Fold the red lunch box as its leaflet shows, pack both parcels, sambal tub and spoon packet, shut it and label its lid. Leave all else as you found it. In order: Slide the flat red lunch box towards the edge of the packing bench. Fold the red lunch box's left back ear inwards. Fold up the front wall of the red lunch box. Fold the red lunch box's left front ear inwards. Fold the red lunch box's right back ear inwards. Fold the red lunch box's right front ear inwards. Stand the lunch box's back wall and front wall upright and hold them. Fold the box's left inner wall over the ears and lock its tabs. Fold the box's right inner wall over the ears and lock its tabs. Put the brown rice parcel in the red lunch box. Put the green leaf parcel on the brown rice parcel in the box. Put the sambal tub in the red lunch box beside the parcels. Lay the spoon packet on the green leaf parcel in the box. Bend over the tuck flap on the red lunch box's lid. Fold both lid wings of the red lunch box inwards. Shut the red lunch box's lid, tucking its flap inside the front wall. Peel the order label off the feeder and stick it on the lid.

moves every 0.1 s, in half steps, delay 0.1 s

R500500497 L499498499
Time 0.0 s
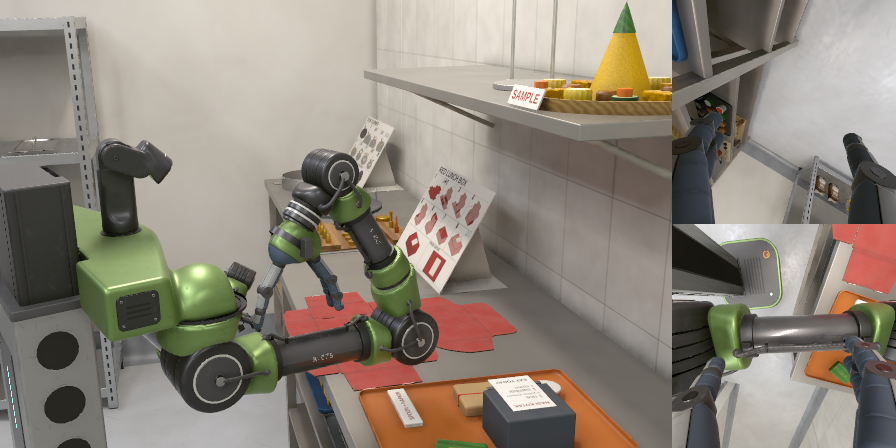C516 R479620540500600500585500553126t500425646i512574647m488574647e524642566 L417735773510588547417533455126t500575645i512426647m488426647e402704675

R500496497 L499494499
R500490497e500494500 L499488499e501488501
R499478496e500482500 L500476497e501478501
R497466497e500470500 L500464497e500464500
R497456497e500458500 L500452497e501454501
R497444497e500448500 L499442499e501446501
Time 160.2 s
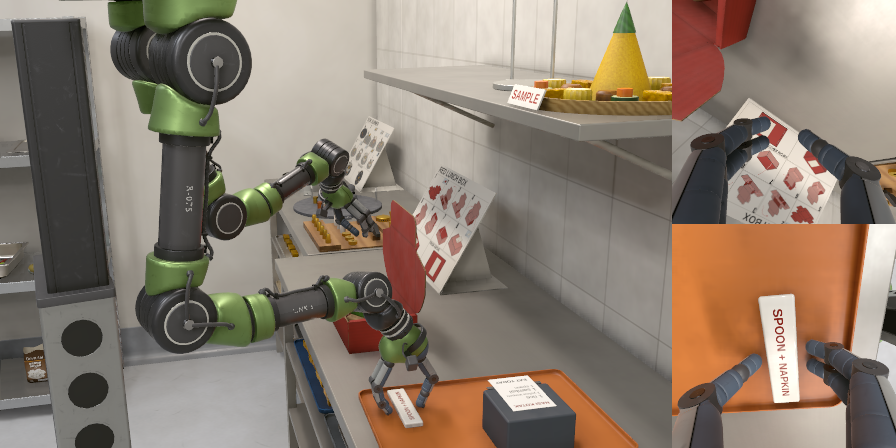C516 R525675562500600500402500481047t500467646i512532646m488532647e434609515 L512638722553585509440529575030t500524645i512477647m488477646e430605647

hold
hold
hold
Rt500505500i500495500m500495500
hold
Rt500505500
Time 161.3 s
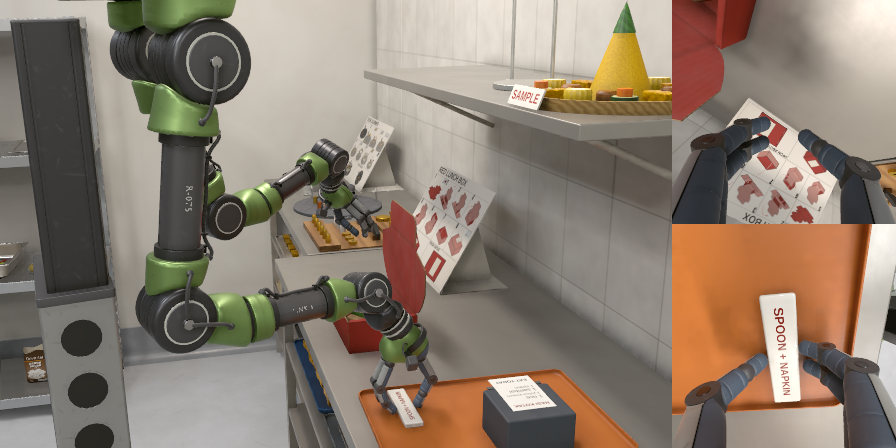C516 R525675562500600500402500481035t500474646i512524646m488527647e434609515 L511638722553585509440529575030t500524645i512477647m488477646e430605647

Rt500502500i500499500m500495500
Rt500500499i500501500m500495500
Rm500495500
Rt500505499i500497500m500498500
Rt500509498i500495499m500496499
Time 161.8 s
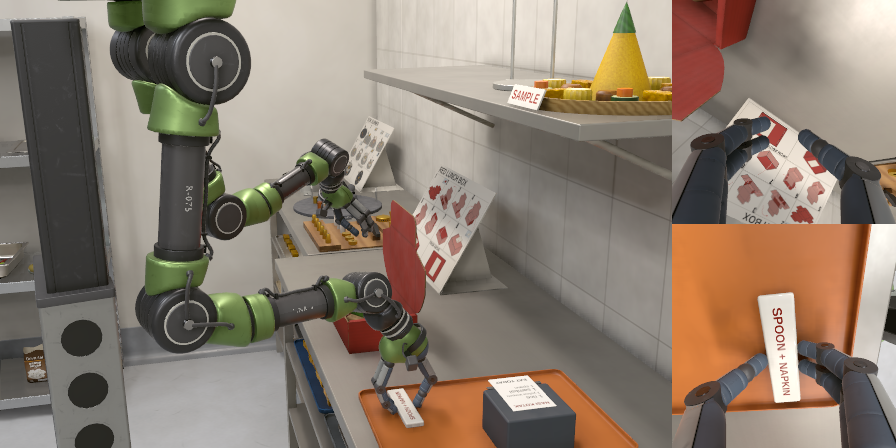C516 R525675562500600500402500481032t500473645i512523646m488522647e434609515 L511638722553585509440529575030t500524645i512477647m488477646e430605647

Rt500513497i500492498m500494498
R497502497t500511497
R497496497
R497482497m500493498
R497462497
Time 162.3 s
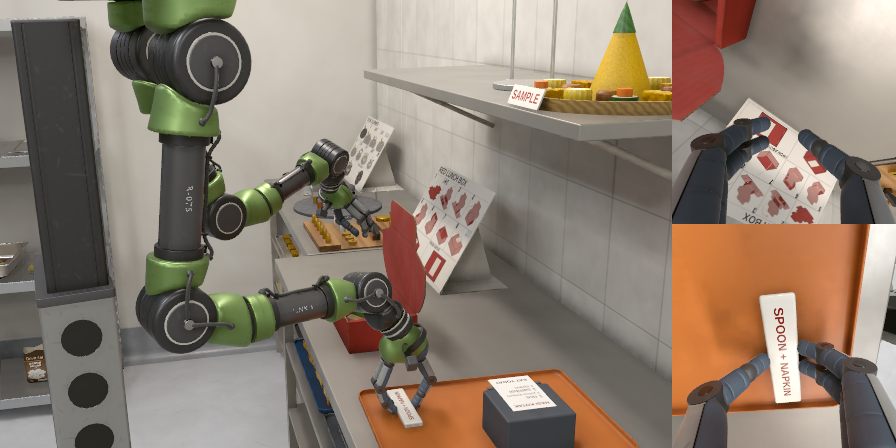C516 R525675562500600500402500481029t500476645i512522646m488523646e434609515 L512638722553585509440529575030t500524645i512477647m488477646e430605647

R493448522
R488444566501500501500
R480446608
R474450633503498503500
R469452643503498500500
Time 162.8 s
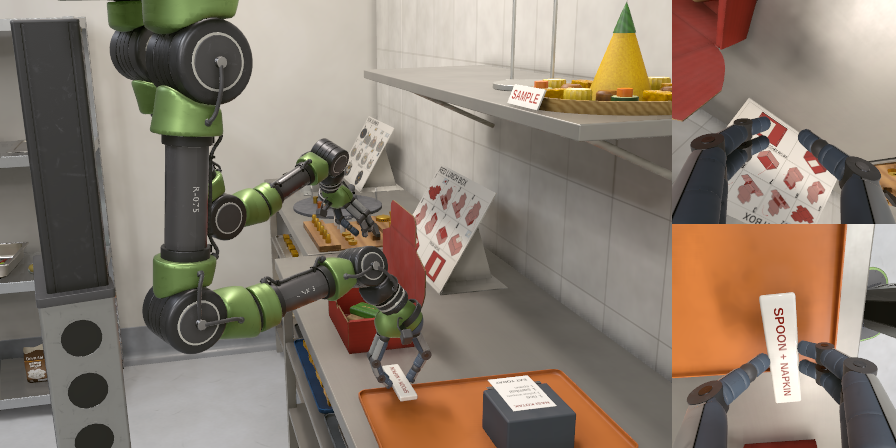C516 R523666573500600501402500481029t500476645i512522646m488522646e437610515 L511638721553585509440529575030t500524645i512477647m488477646e430605647

R466454646503496497500
R463454646500496494500
R458454646497496494500
R458454646494496497500
R462458647492500500500
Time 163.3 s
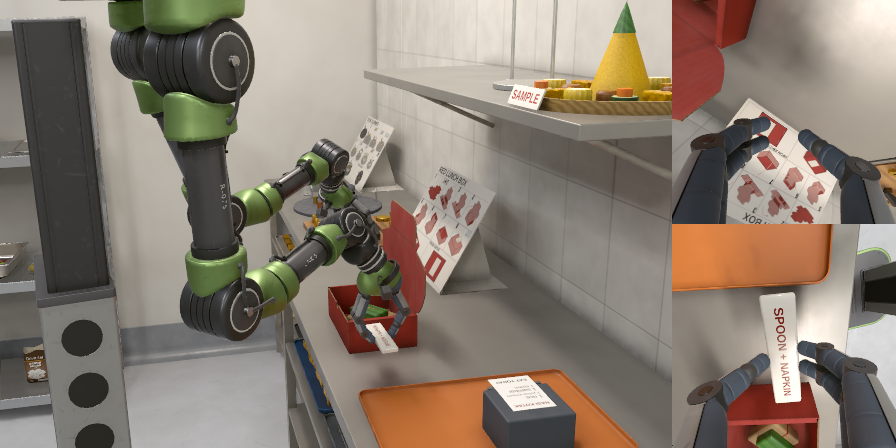C516 R516656603502600500402502478029t500476645i512522646m488522646e450611525 L512638722553585509440529575030t500524645i512477647m488477646e430605647

R473470648491504502500
R486484649493506504500
R497496647
R504506646501504501500
R507510640507502502500
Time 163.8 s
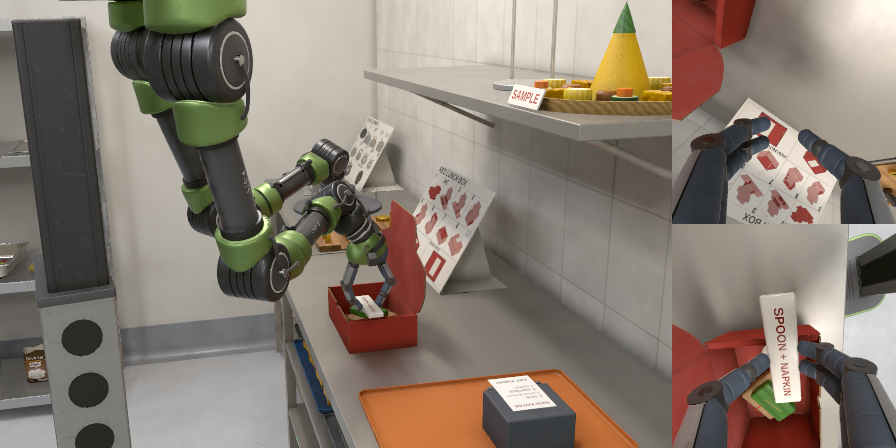C516 R512652634501600494402500480029t500476645i512522646m488522646e460606551 L512638722553585509440529575030t500524645i512477647m488477646e430605647

R507512635
R504508616510500502500
R502506588
R501502554
R499500525506498500500
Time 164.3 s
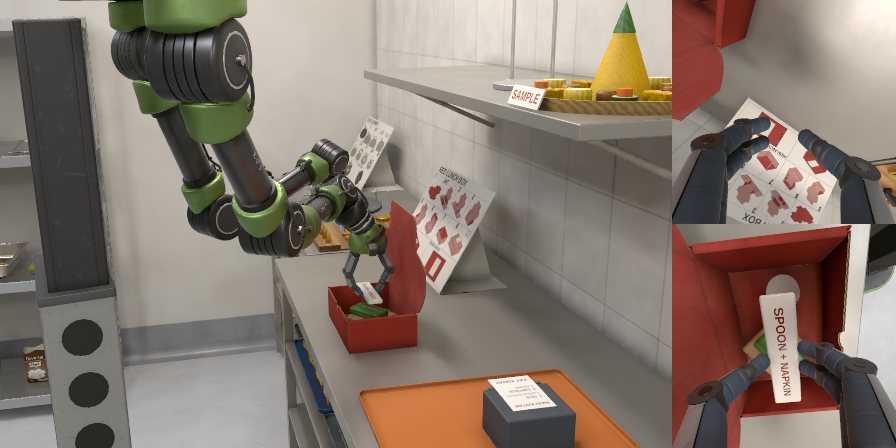C516 R513655659500600498402499481029t500476645i512522646m488522646e466594574 L512638722553585509440529575030t500524645i512477647m488477646e430605647

hold
R497498500503500500500
hold
hold
R499508499
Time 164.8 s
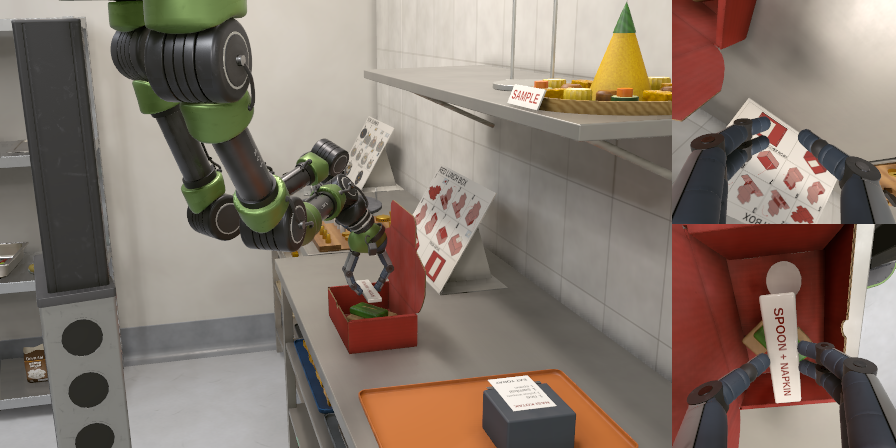C516 R513655661500600500402500481029t500476645i512522646m488522646e467592577 L512638721553585509440529575030t500524645i512477647m488477646e430605647

R500518497
R499534496
R499544496
R497544497
R497536497t500508498i500492498
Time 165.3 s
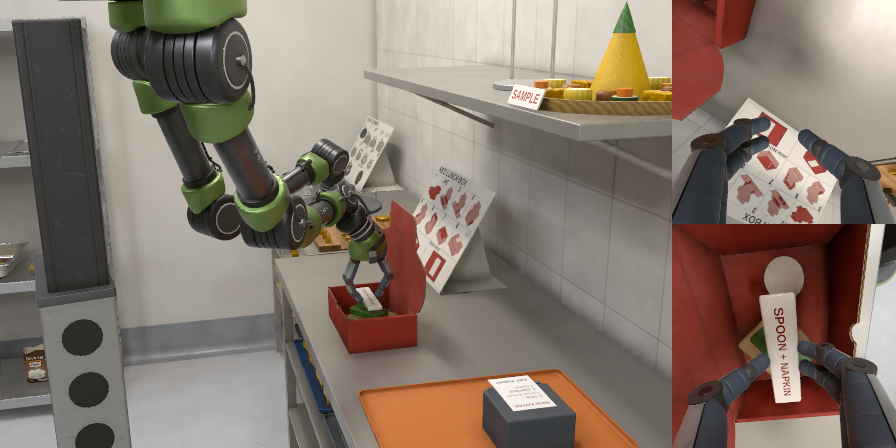C516 R513661661500600500402500481029t500476645i512522646m488522646e467591577 L512638722553585509440529575030t500524645i512477647m488477646e430605647

R497524497
R497516497
hold
hold
R500500497
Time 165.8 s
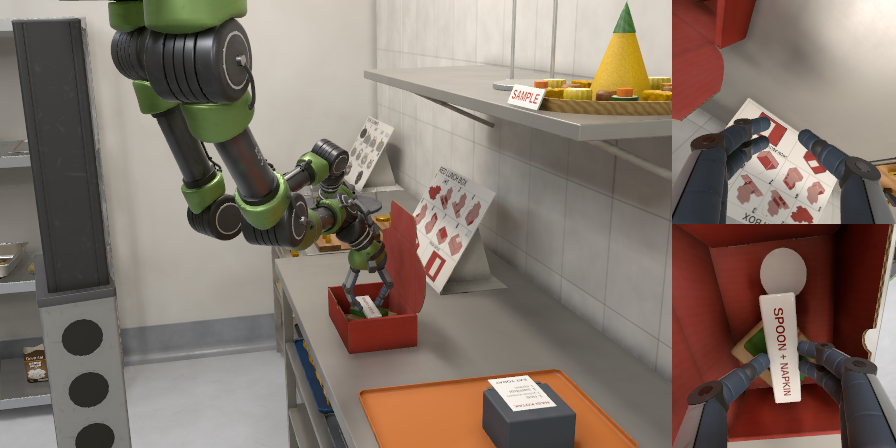C516 R513665662500600500402500481029t500476645i512522646m488522646e468590578 L512638722553585509440529575030t500524645i512477647m488477646e430605647

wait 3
Rt500504499i500496499m500496499
Rt500499500i500499500m500499500
Rt500498500i500502500m500502500
Rt500497500i500503500m500503500
Rt500496500i500504500m500504500
Rt500495500i500505500m500506500
Rt500494500m500506500
Rt500494501i500503500m500506500
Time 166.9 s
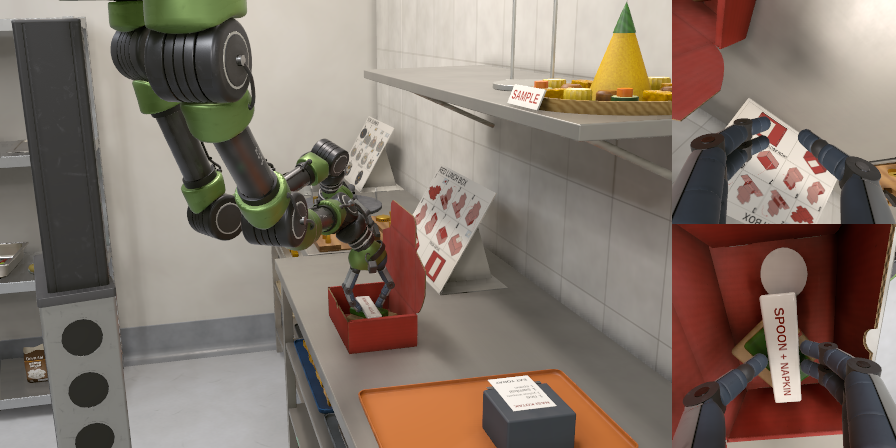C516 R513665662500600500402500481036t500473645i512527647m488526646e468590578 L512638722553585509440529575030t500524645i512477647m488477646e430605647

Rm500505500
Rt500496501
R499490496m500500501
R499476496m500498500
R500460497t500501500
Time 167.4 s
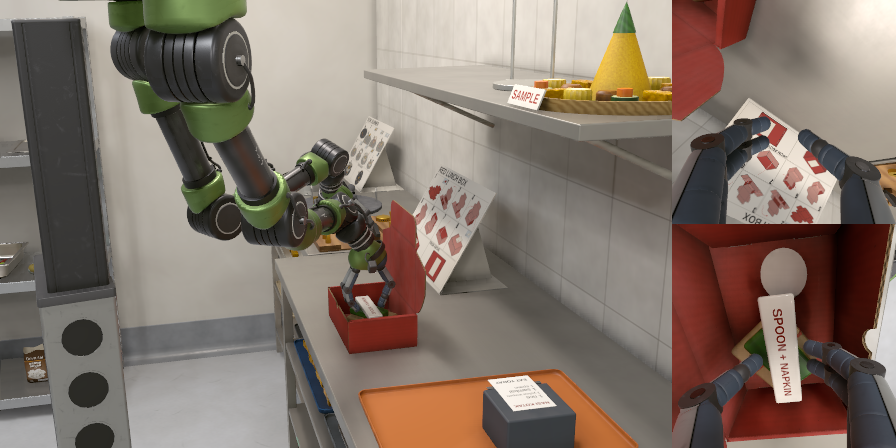C516 R513665662500600500402500481046t500467646i512529647m488532646e468590578 L511638722553585509440529575030t500524645i512477647m488477646e430605647

R499450499t500503500m500498500
R497456497
R497470497
hold
hold
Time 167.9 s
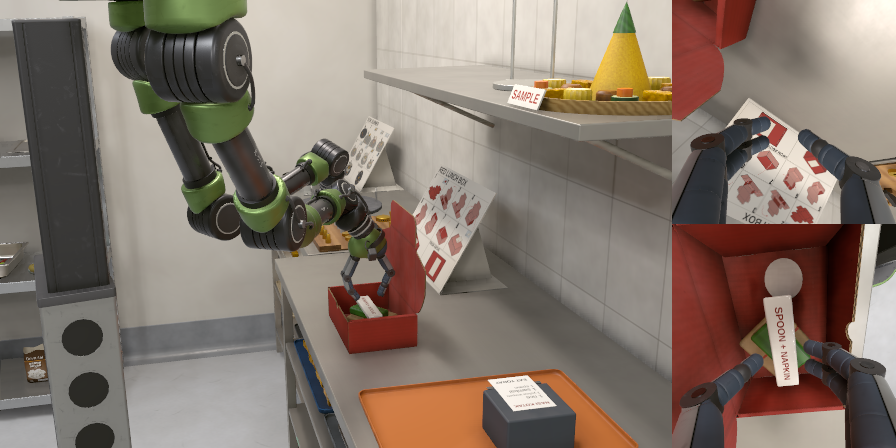C516 R513657661500600500402500481043t500469646i512529647m488530647e467592577 L512638722553585509440529575030t500524645i512477647m488477646e430605647

hold
hold
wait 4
R501490486494494497500t500502500i500499500m500499500
R498480472486486494500t500506498i500496499m500496499
R496464449474476489500t500502500i500499500m500499500
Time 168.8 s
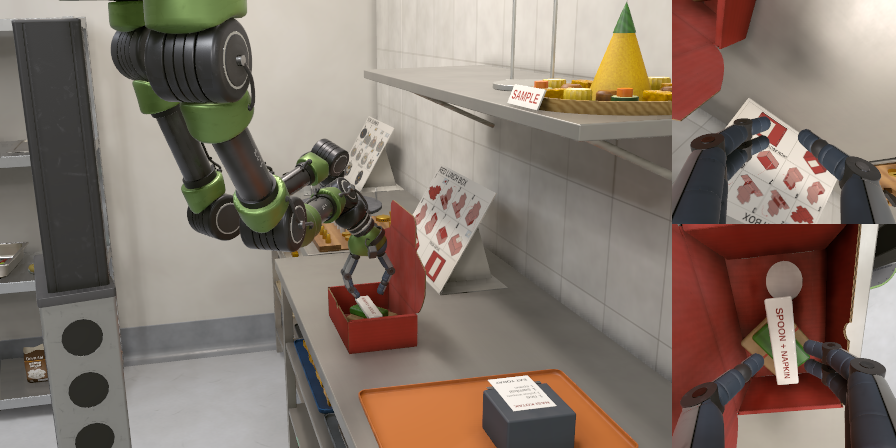C516 R513656661500600499402500479042t500470646i512529647m488529647e467592577 L512638722553585509440529575030t500524645i512477647m488477646e430605647

R494450429464468484500t500505499i500496499m500496499
R488434410461466481500t500500501i500500501m500499500
R481422403464470482500t500504499i500497499m500496499
R465422407486486485500t500501500i500500501m500500501
R452432422510506490500t500499500
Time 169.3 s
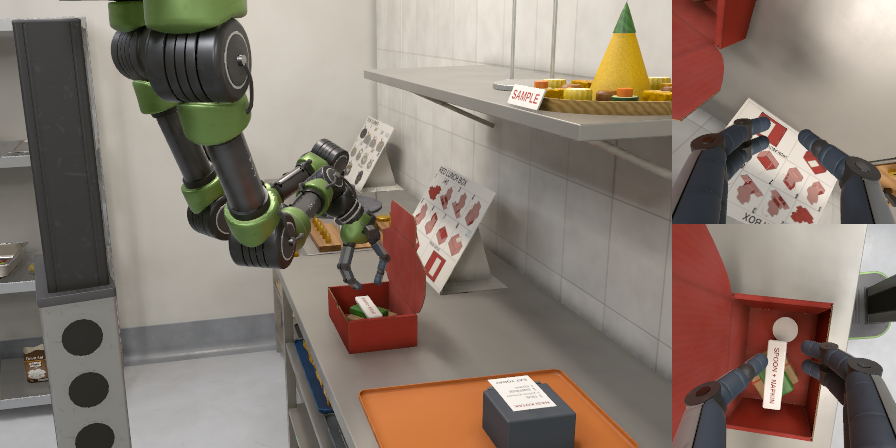C516 R512644645514596477409504459034t500474645i512526646m488526646e463597569 L512638722553585509440529575030t500524645i512477647m488477646e430605647

R447452451537524499500m500501501
R448468480554536505500
R456478505562540511500
R462482518565542514500
R471482527564544517500
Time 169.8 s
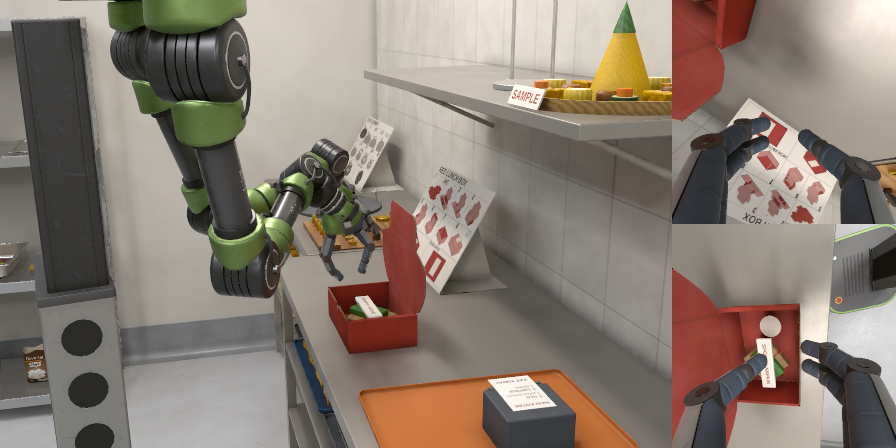C516 R502636639512599504403512479036t500473645i512526647m488526647e456605554 L511638722553585509440529575030t500524645i512477647m488477646e430605647

R473478530564544519500
R479472530563542521500
R482468530564542522500
R486464529564542525500
R489462526563542527500
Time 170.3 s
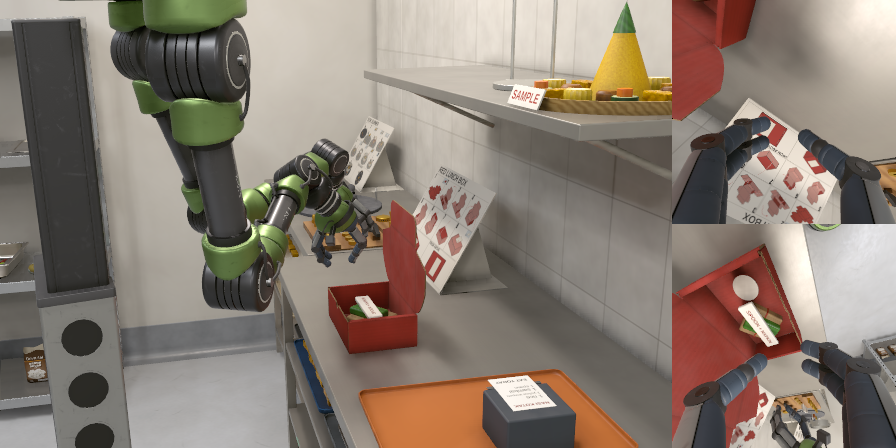C516 R497631647506589545401500513036t500473645i512526647m488526647e454608545 L512638722553585509440529575030t500524645i512477647m488477646e430605647

R493458525563542529500
R498454521561542531500
R502452517560542532500
R504450513559542535500
R508448506559542535500
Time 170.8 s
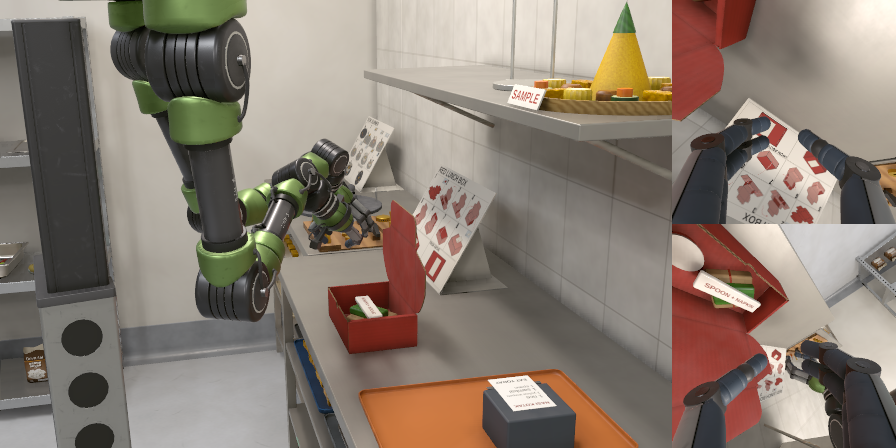C516 R496622653508563577412469535036t500473645i512526647m488526647e452609538 L512638722553585509440529575030t500524645i512477647m488477646e430605647

R513448502558542536500
R516448496556542540500
R519452494555542542500
R523454487554542543500
R525456483554542543500
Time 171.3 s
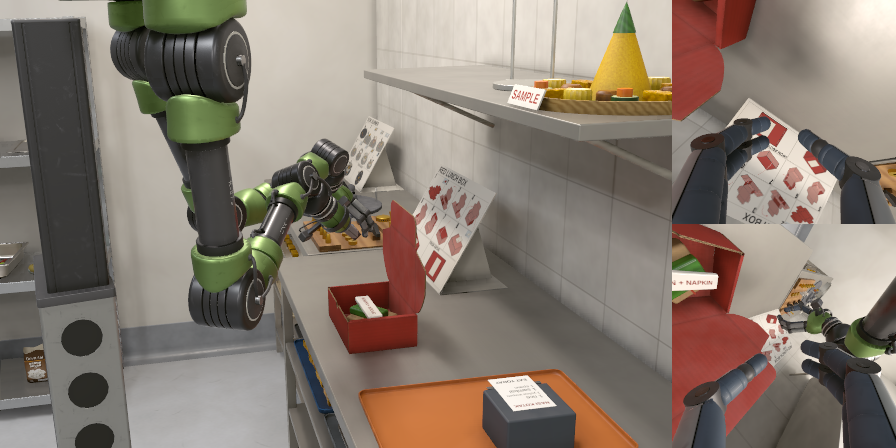C516 R500611654521532592437432538036t500473645i512526647m488526647e451610532 L512638722553585509440529575030t500524645i512477647m488477646e430605647

R528460477553540546500
R529462473552540547500
R532470467549540550500
R533472464548540551500
R535480462547540554500
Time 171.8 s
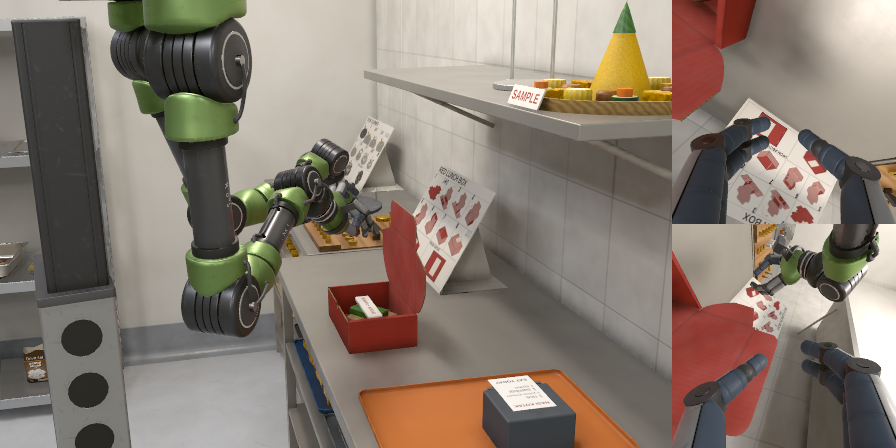C516 R506602649542508590474406521036t500473645i512526647m488526647e449611527 L512638722553585509440529575030t500524645i512477647m488477646e430605647

R536486459546540556500
R534492457544540557500
R533498453543538558500
R530506453542538560500
R530510453540538561500
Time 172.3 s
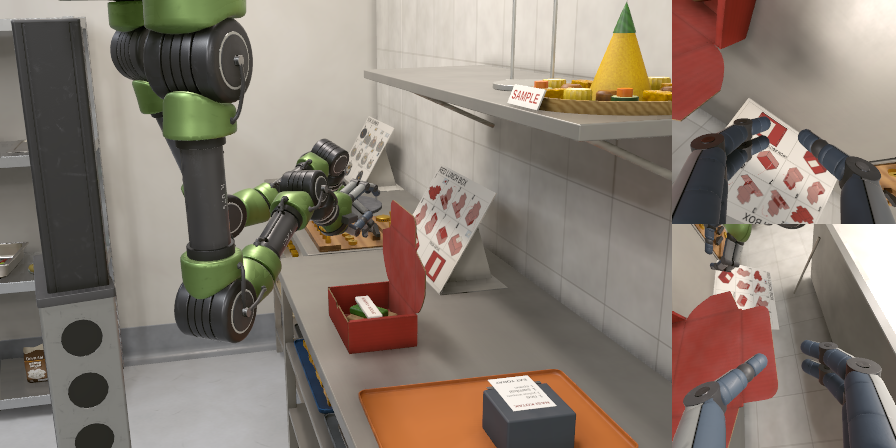C516 R514600641564503577516402491036t500473645i512526647m488526647e448611523 L512638722553585509440529575030t500524645i512477647m488477646e430605647

R527516453539536562500
R524522453537536564500
R520528454537534567500
R517530457536532568500
R514534460534530569500
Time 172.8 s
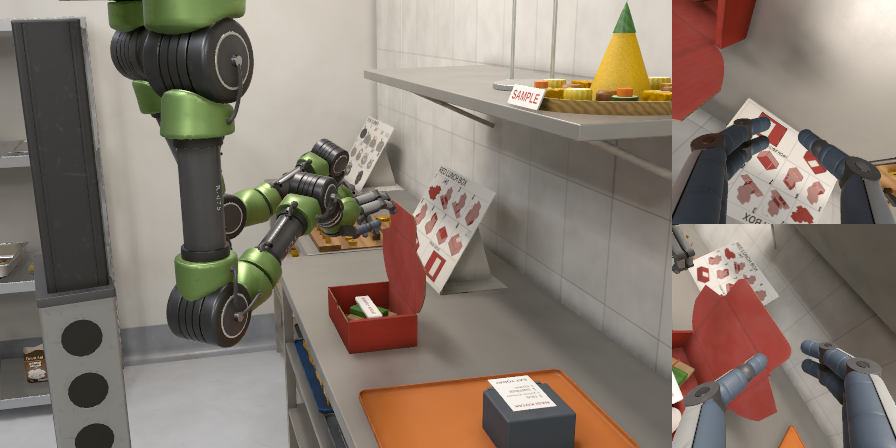C516 R520605631577517561550425458036t500473645i512526647m488526647e446611519 L512638722553585509440529575030t500524645i512477647m488477646e430605647

R511536462533528571500
R508536465533524571500
R508534471534518572500
R511528476534510569500
R515518484534498564500
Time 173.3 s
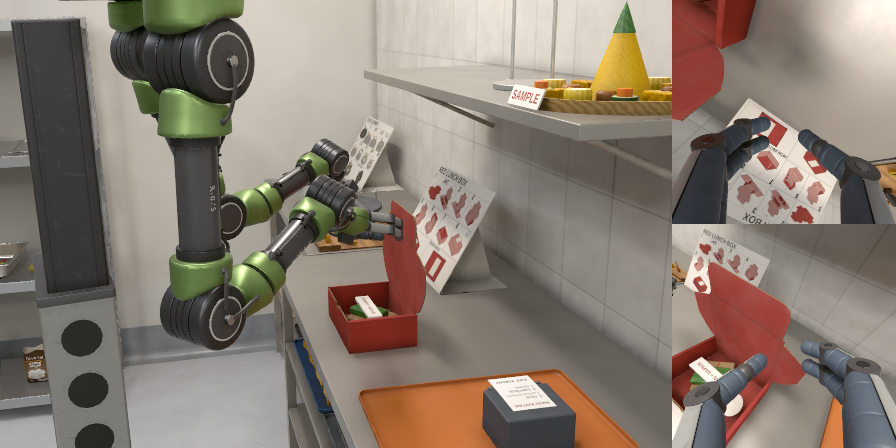C516 R523613624572543555568469434036t500473645i512526647m488526647e444611517 L512638722553585509440529575030t500524645i512477647m488477646e430605647

R524500491536482548500
R534482498540470528500
R544462500542460504500
R548450502543456485500
R548444499544454471500
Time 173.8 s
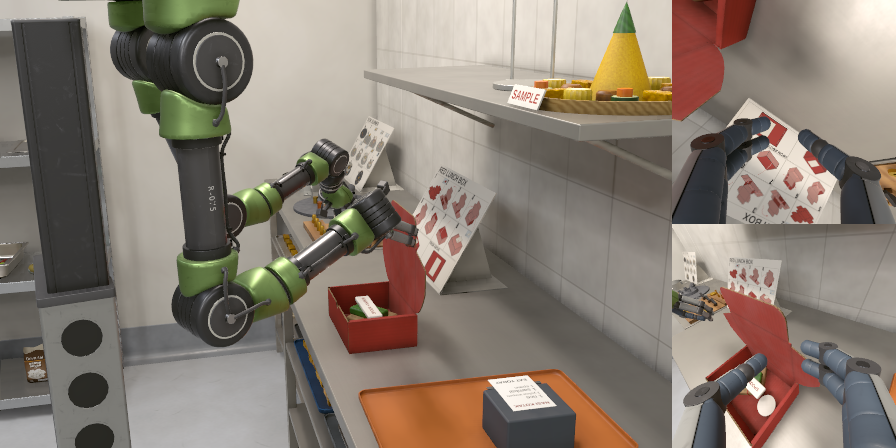C516 R528612624550542576583504444036t500473645i512526647m488526647e446611522 L512638722553585509440529575030t500524645i512477647m488477646e430605647

R548448499542452463500
R545462499540450463500
R544482503535446467500
R533516513523442484500
R522546521507442502500
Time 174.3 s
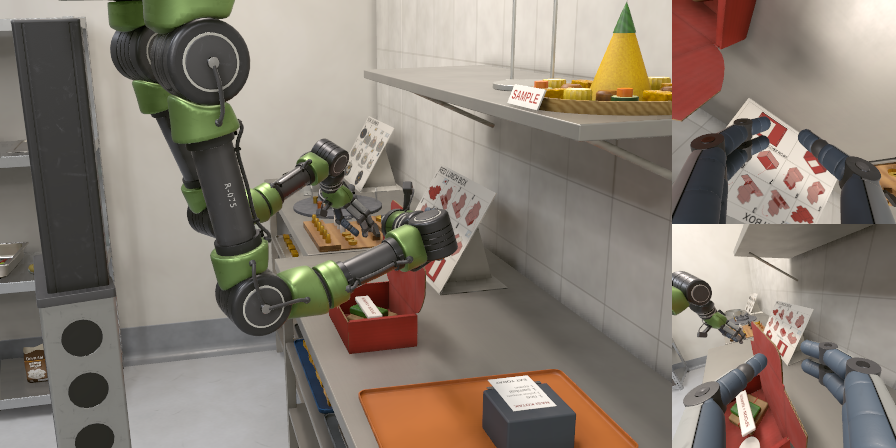C516 R537604625523509597597494477036t500473645i512526647m488526647e461610530 L512638722553585509440529575030t500524645i512477647m488477646e430605647

R509554533494452511500
R498546542490464512500
R492530551491480508500
R491518552
R493510545
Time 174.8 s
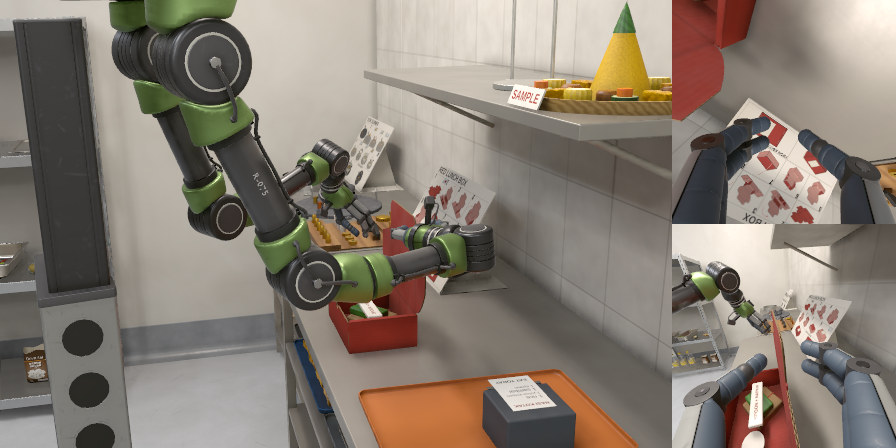C516 R538613634495511599600500505036t500473645i512526647m488526647e481603539 L512638722553585509440529575030t500524645i512477647m488477646e430605647

R496506534
R498502518
hold
hold
hold
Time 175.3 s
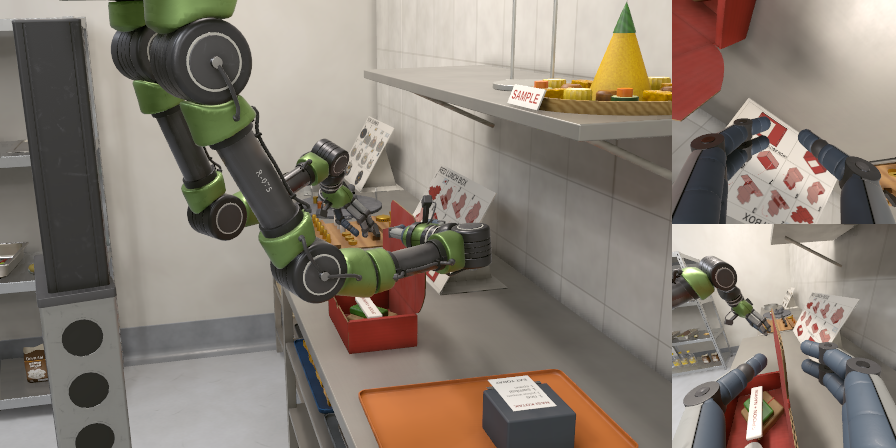C516 R538614639495512599600500505036t500473645i512526647m488526647e483602543 L512638722553585509440529575030t500524645i512477647m488477646e430605647

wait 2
Rt500503501i500495500m500495500
Rt500504501i500494500
Rt500505500m500494500
Rt500506500i500494500m500494500
Rt500506500i500494500m500494500
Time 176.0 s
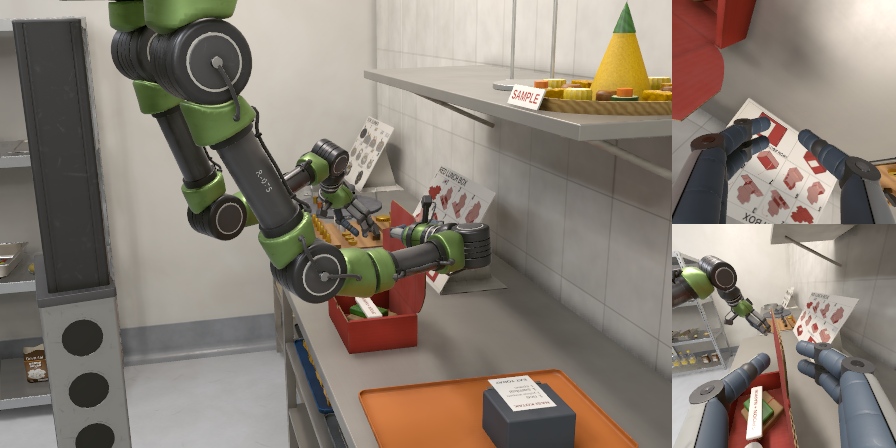C516 R538614639495512599600500505027t500477646i512521647m488521647e483602543 L512638722553585509440529575030t500524645i512477647m488477646e430605647

Rt500506500i500494500m500494500
Rt500506500i500494500m500494500
Rt500506500i500494500m500494500
Rt500506500i500494500m500494500
Rt500506500i500494500m500494500
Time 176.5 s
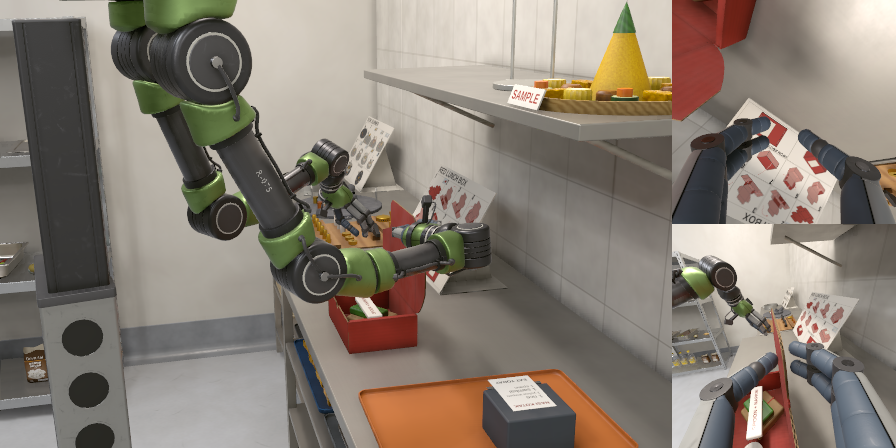C516 R538614639495512599600500505010t500486646i512513647m488513647e483602543 L512638722553585509440529575030t500524645i512477647m488477646e430605647

Rt500506500i500494500m500494500
Rt500506500i500494500m500494500
Rt500505498i500496498m500496498
R496498498500500492500t500512493i500490495m500491495
R492500497502500482500t500519488i500485491m500485491
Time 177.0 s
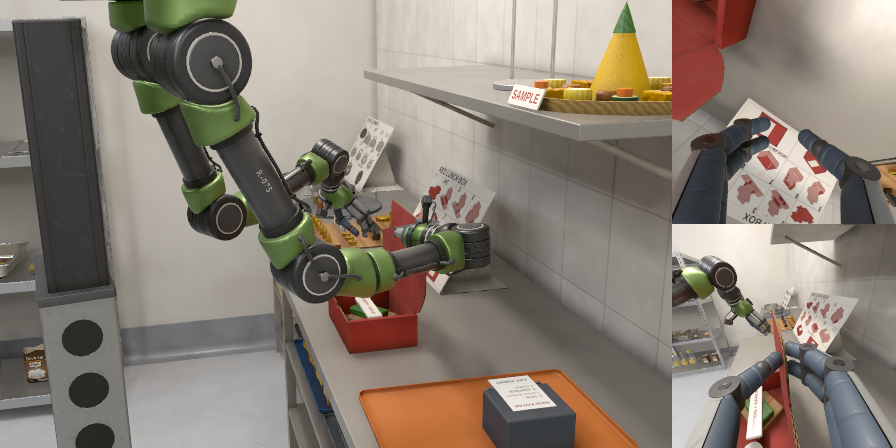C516 R538614639495512599600500505000t500491646i512508647m488508647e483602543 L512638722553585509440529575030t500524645i512477647m488477646e430605647

R485500495507500463500t500521487i500483491m500484491
R480502494510500449500t500520489m500484492
R476506492514500438500m500485493
R476508492514500433500i500482491
R476512492514500430500t500519490i500481491
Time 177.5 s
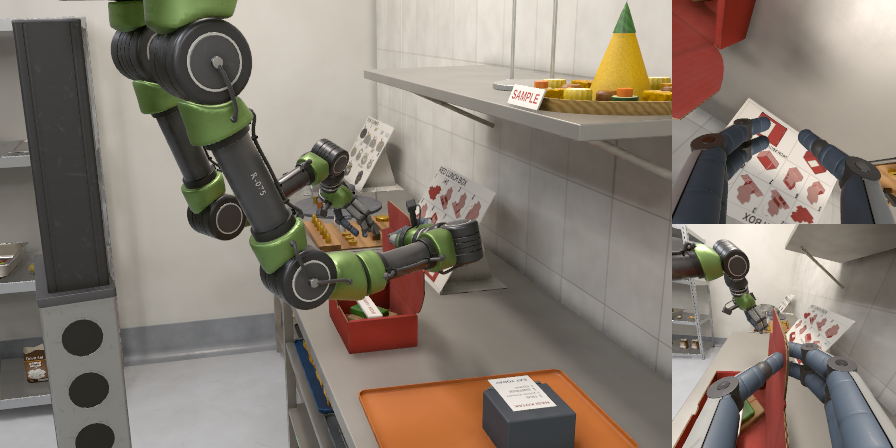C516 R535614639498507600595470504000t500493644i512509647m488506645e479604541 L511638722553585509440529575030t500524645i512477647m488477646e430605647

R478514493513500428500
R478520493513500428500i500479490m500487494
R480522494513500428500
R483528494513500428500i500476488m500488494
R486530494513502428500
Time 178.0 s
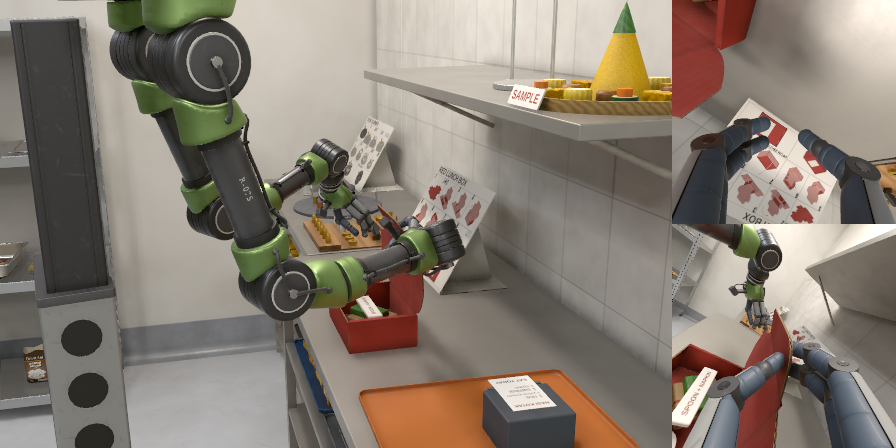C516 R530616638499497600569428499000t500493644i512511647m488505646e471607537 L511638721553584509440529575030t500524645i512477647m488477646e430605647

R489532494511502430500
R490530495511502430500
R493530495511502430500t500517491i500478489m500485493
R493530495513502428500
R496528496513500428500
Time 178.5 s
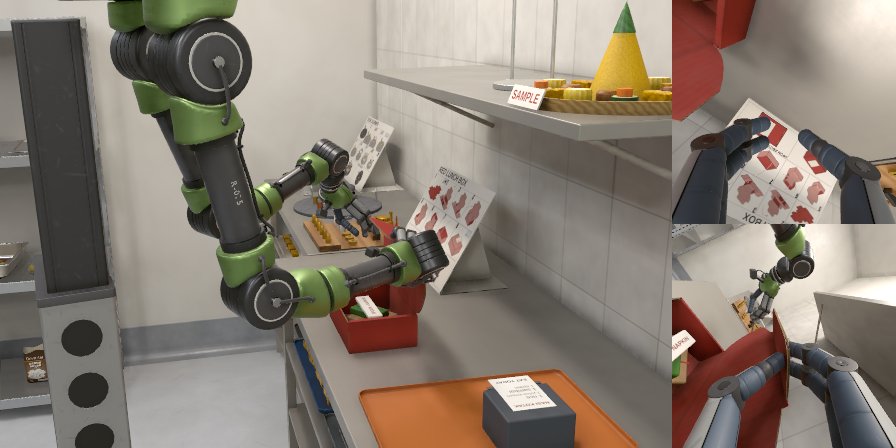C516 R528621638496489599526404490000t500494644i512509647m488507646e464609533 L512638722553585509440529575030t500524645i512477647m488477646e430605647

R499530496511500430500
R503528497513502431500
R504528499514502433500
R506526497514502435500
R507522499511502441500
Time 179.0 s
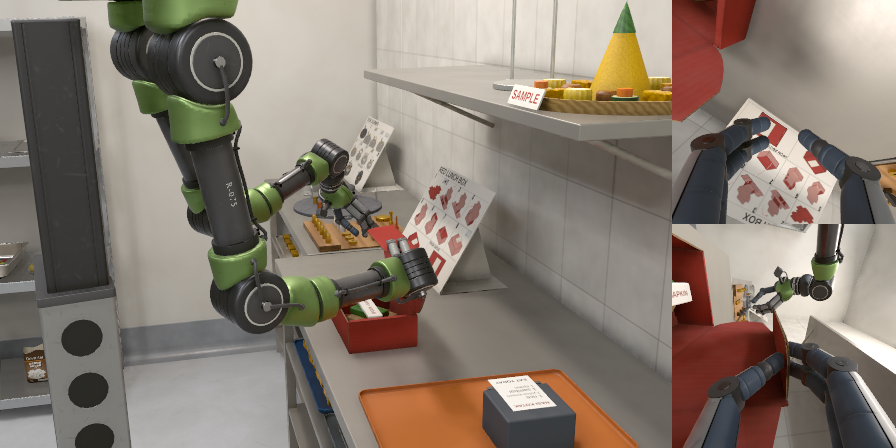C516 R528627638488483598478404481000t500494644i512509647m488507646e460610531 L512638722553585509440529575030t500524645i512477647m488477646e430605647

R507518499508502452500
R506514497506502465500
R503506497503502486500
R500500497500502506500
R496492496495500527500
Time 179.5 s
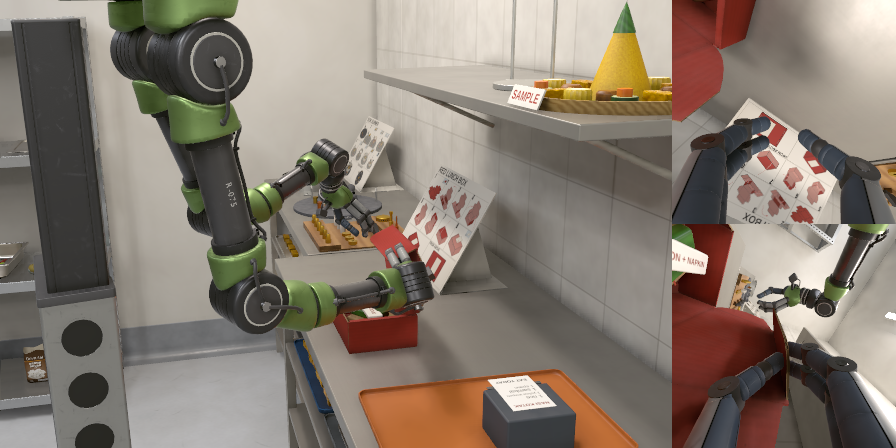C516 R529629638484482597454415476000t500493644i512508647m488507646e460610531 L512638722553585509440529575030t500524645i512477647m488477646e430605647

R493486495491500544500
R493480495488500558500
R493476495488500566500
R496474496487500569500
R497474497486500570500
